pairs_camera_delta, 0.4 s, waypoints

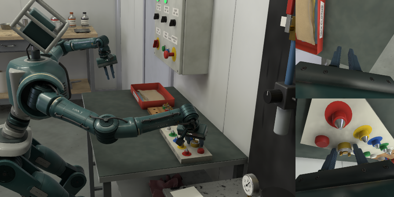R 198 182 1382, 23 60 77, -91 -15 39, 46. L -213 -126 1912, 19 90 39, -95 27 -16, 20. Base. Camera 679, 1 -94 -34

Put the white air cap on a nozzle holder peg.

R: position x=-1 y=-16 z=-9 | base forward=+0 left=+0 turn_left=+0.0
